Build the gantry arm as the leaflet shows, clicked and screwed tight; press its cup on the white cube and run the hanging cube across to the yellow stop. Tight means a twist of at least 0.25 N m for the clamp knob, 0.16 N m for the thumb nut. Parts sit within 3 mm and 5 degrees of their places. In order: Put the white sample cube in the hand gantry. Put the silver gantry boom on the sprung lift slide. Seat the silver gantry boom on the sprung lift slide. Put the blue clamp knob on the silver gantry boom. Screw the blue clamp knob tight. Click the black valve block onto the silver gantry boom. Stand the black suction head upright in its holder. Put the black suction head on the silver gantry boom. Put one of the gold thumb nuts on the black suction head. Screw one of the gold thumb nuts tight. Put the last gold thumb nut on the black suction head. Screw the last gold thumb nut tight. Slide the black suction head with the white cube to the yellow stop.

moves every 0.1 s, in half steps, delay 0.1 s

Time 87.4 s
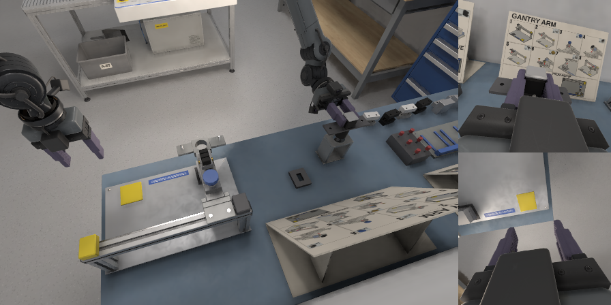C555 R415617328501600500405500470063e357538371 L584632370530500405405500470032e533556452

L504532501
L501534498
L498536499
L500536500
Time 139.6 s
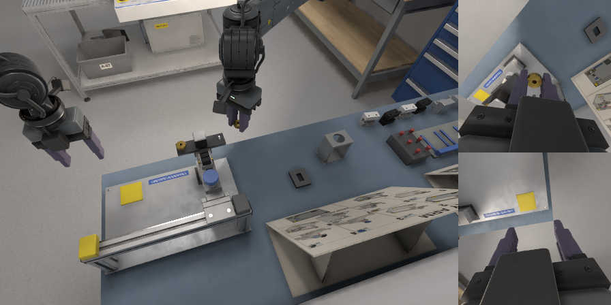C555 R415617328500600499405500470063e357539371 L499621357500600500589500454025e552563425

L443508481500448500500e463510438
L474532491500476500500e453506487
L492526501
L499508502500498500500
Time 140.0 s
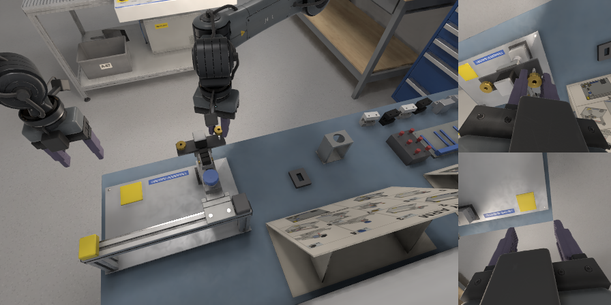C555 R415617328500600499405500470063e357539371 L491625355500600500598500478025e545565418

L503500497
hold
L500502500
L500512500
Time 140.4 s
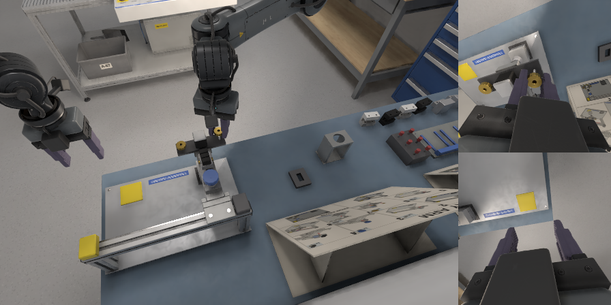C555 R415617328500600499405500470063e357539371 L492625354500600500598500478025e544565418

L498520499
L498522499
L500518500498506499500e475500511
L500510500497544500500e491500511
